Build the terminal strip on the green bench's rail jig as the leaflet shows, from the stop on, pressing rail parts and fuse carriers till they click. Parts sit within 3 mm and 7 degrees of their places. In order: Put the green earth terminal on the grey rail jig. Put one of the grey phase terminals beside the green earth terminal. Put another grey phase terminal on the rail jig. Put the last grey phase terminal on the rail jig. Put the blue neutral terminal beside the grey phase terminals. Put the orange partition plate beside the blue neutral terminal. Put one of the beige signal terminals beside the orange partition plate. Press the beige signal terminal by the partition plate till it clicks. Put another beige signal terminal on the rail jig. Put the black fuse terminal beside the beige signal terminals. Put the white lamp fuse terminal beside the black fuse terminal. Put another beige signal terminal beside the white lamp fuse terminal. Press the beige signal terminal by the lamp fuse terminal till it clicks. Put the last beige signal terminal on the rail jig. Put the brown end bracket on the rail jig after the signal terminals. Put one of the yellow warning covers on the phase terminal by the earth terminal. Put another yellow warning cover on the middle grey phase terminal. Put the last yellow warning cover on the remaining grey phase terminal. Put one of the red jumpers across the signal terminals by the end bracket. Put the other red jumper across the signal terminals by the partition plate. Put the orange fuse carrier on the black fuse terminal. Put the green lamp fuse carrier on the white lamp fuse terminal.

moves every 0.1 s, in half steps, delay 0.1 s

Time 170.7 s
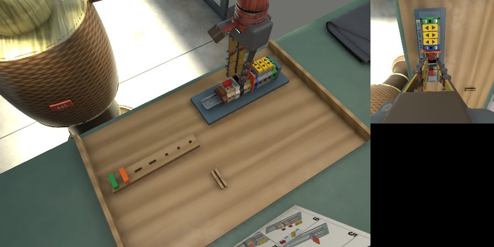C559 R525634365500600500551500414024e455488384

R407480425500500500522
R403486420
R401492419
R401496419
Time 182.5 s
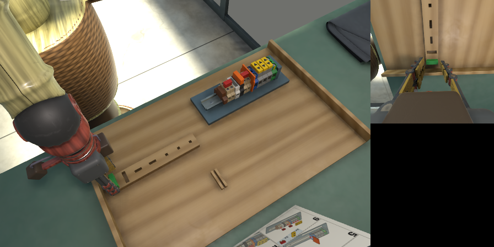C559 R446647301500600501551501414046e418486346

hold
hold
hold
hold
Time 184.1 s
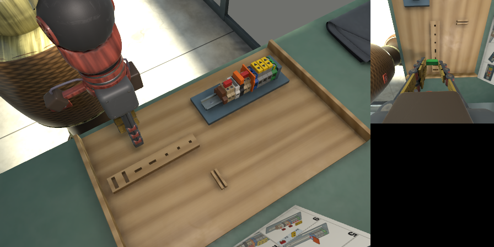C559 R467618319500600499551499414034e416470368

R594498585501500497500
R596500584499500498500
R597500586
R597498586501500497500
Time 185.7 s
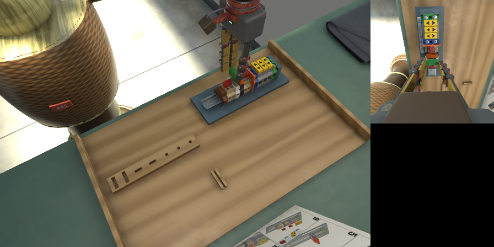C559 R522628365502600498551497414034e449483385

hold
R498502501
R498504501
R496506501
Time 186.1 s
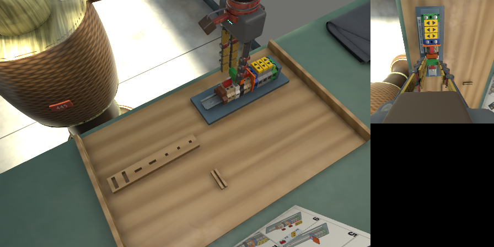C559 R522629365501600498551497414034e449483385

R497504503
R497504503
R498504501
R498506501
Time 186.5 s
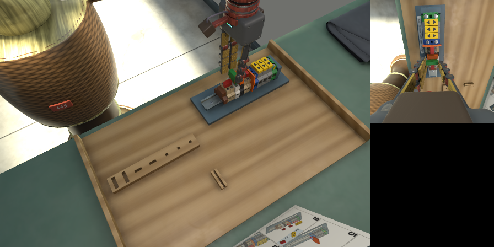C559 R522631365502600498551497414034e450484385

R496508501
R496506501
R496506501
R496510501
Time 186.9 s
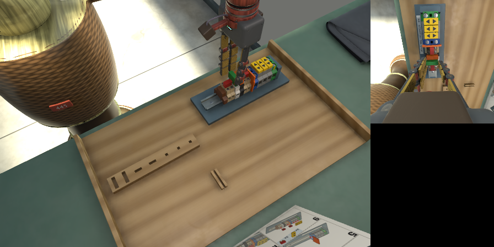C559 R522632365502600497551497414034e451485385

R496512501
R496514501
R494516502
R494520502
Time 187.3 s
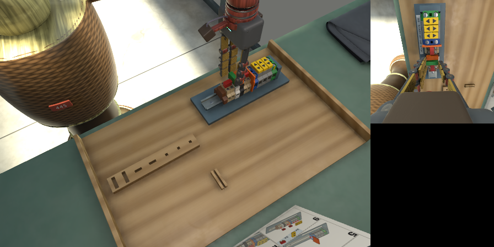C559 R522633365502600497551497414034e452486384

R492522503
R492526503
R491524503
R491528503498502501500
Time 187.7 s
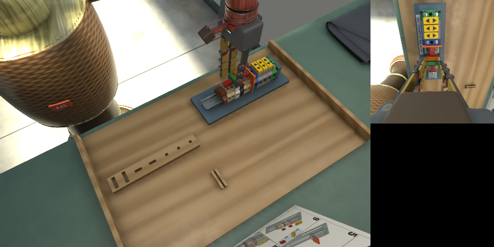C559 R522634365502600498551497414034e452487384

R498498501500500500500
R499496503
hold
R497496503
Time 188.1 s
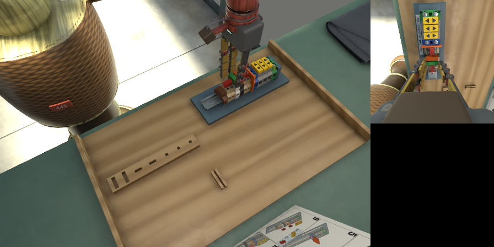C559 R522634365502600498551497414034e452487384

R497496503499500498500
hold
R497496503500500500514
hold
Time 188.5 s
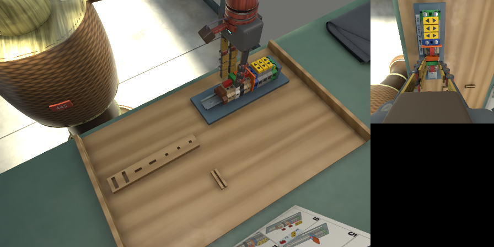C559 R522634365502600497551497414034e452486384

R497494503
hold
R496494501
hold
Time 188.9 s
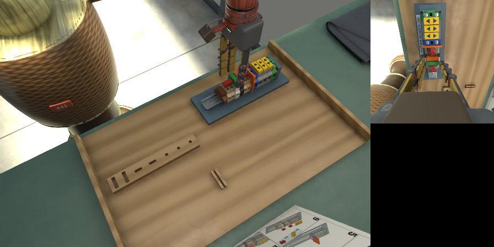C559 R522634366502600497551497414049e452486384

hold
R498482501
R498460501
R492426503
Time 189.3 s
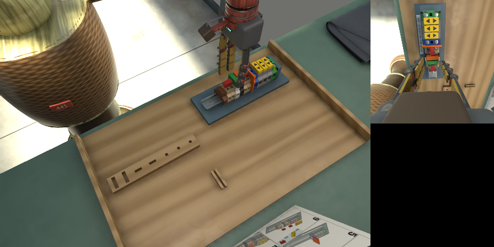C559 R522632365502600497551497414049e451486384

R483396506
R464392513501500502500
R441412519503500503500
R433442522
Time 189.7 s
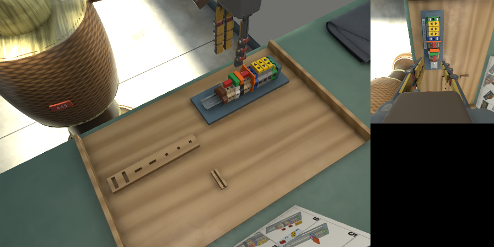C559 R517613367502600498551497414049e440475387

R444466516503500503500
R464486511
R485496505
hold
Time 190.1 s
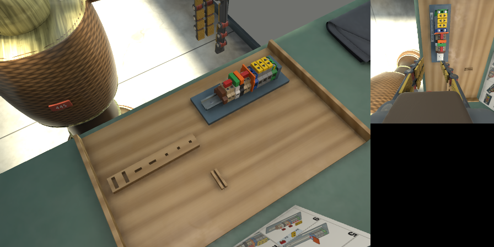C559 R508607370501600499551499414049e429469390

R496496501501500502500
R494496502
R496496501
hold
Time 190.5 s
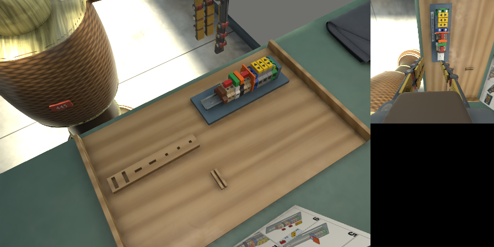C559 R508607370500600500551500414049e429469390

hold
hold
hold
hold
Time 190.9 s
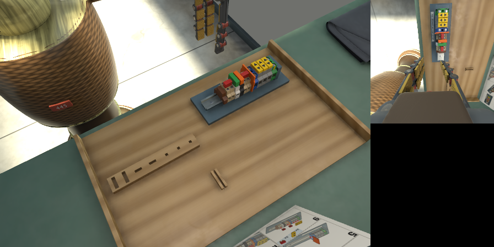C559 R508607370500600500551500414049e429469390

hold
hold
hold
hold
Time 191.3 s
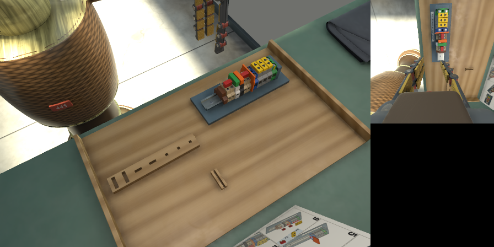C559 R508607370500600500551500414049e429469390

done
